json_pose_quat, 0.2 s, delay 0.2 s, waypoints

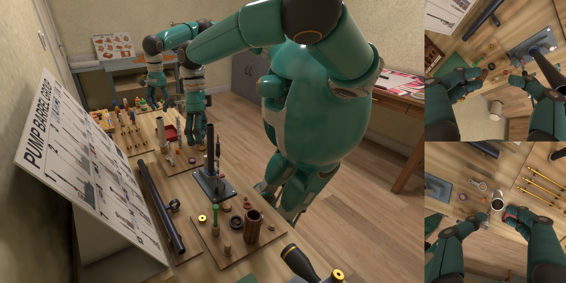R 557 -156 236, 3 4 -100, 68 -73 -1, 35, tips 0 -26 146, 12 26 147, -12 26 146. L 452 187 263, -1 25 -97, -41 -88 -22, 40, tips 0 29 130, 12 -28 131, -12 -28 131. Base. Camera 542 733 617, -19 -82 -54, -97 23 -1
{"right": {"position": [0.557, -0.156, 0.236], "rotation": [0.014, -0.931, -0.365, -0.021], "gripper": 0.035, "thumb": [0.000, -0.026, 0.146], "index": [0.012, 0.026, 0.147], "middle": [-0.012, 0.026, 0.146]}, "left": {"position": [0.452, 0.187, 0.263], "rotation": [0.120, -0.970, 0.209, 0.029], "gripper": 0.040, "thumb": [0.000, 0.029, 0.130], "index": [0.012, -0.028, 0.131], "middle": [-0.012, -0.028, 0.131]}, "base": [0.000, 0.000, 0.000]}

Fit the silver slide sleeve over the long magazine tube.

{"right": {"position": [0.565, -0.156, 0.218], "rotation": [0.002, -0.925, -0.380, -0.004], "thumb": [0.000, -0.027, 0.146], "index": [0.012, 0.026, 0.146], "middle": [-0.012, 0.025, 0.146]}, "left": {"position": [0.384, 0.251, 0.307], "rotation": [0.047, -0.991, 0.105, -0.073], "thumb": [0.000, 0.030, 0.130], "index": [0.012, -0.029, 0.130], "middle": [-0.012, -0.027, 0.131]}}
